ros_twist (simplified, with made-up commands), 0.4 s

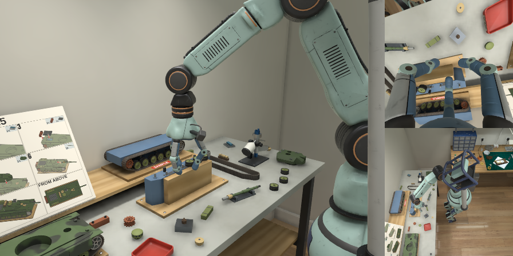R 407 150 171, -2 -1 -100, 80 60 -2, 43, tips 0 -29 147, 26 15 146, -26 15 147. Base. Camera -70 825 530, 53 -80 -28, -83 -55 0

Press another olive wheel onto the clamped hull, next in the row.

twist: {linear: {x: -0.009, y: -0.030, z: -0.005}, angular: {x: 0.00, y: 0.00, z: 0.02}}
gripper: {position: 0.043}
thumb: {thumb_x: 0.000, thumb_y: 0.000, thumb_z: 0.000}
index: {index_x: 0.000, index_y: 0.000, index_z: 0.000}
middle: {middle_x: 0.000, middle_y: 0.000, middle_z: 0.000}
cmd_vel: {linear: {x: 0.001, y: -0.001}, angular: {z: 0.000}}
